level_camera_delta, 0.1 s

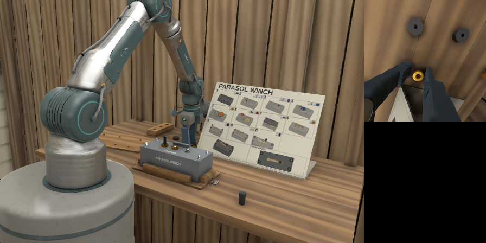R 54 450 1277, 5 99 10, 46 -11 88, 32. Base. Camera 465, 1 27 96, 100 -4 0

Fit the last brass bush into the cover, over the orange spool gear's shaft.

R500500500500500500488 B500500500
